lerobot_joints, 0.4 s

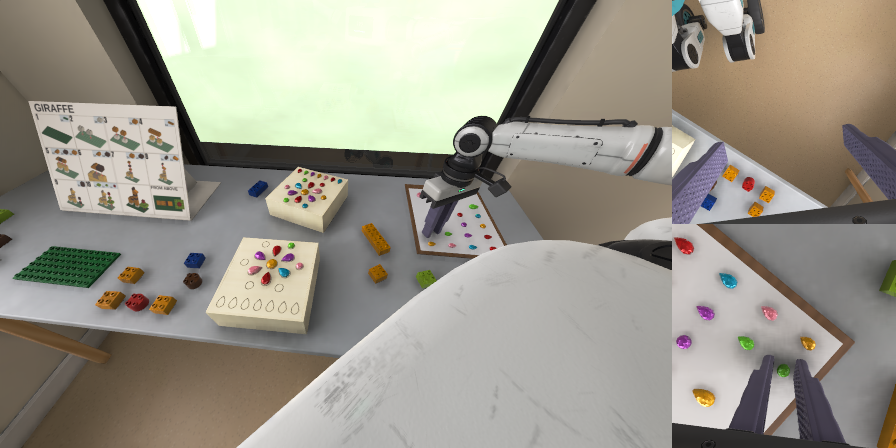R joints 73 102 -84 114 89 -79 26, 303 -503 22, 0 0 -100, 23 97 0, 23. L joints 132 61 -94 111 -58 113 -125, 344 289 299, 0 0 -100, 0 100 0, 128. Torso joints 237. Base. Head -37 46. Camera 134 -49 467, 55 -42 -72, -61 -80 0
{"right_j1.pos": 73.4, "right_j2.pos": 101.6, "right_j3.pos": -83.9, "right_j4.pos": 113.9, "right_j5.pos": 89.0, "right_j6.pos": -79.1, "right_j7.pos": 25.8, "right_grip.pos": 18, "left_j1.pos": 131.7, "left_j2.pos": 61.3, "left_j3.pos": -93.7, "left_j4.pos": 110.6, "left_j5.pos": -58.1, "left_j6.pos": 112.8, "left_j7.pos": -124.8, "left_grip.pos": 100, "t1.pos": 237.1, "forward.pos": 0.0, "left.pos": 0.0, "turn_left.pos": 0.0, "pan.pos": -37.3, "tilt.pos": 45.9}

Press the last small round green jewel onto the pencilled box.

{"right_j1.pos": 73.1, "right_j2.pos": 101.5, "right_j3.pos": -84.1, "right_j4.pos": 113.9, "right_j5.pos": 88.8, "right_j6.pos": -78.5, "right_j7.pos": 25.9, "right_grip.pos": 0, "left_j1.pos": 131.7, "left_j2.pos": 61.3, "left_j3.pos": -93.7, "left_j4.pos": 110.6, "left_j5.pos": -58.1, "left_j6.pos": 112.8, "left_j7.pos": -124.8, "left_grip.pos": 100, "t1.pos": 237.1, "forward.pos": -0.1, "left.pos": 0.0, "turn_left.pos": 0.0, "pan.pos": -37.2, "tilt.pos": 45.9}
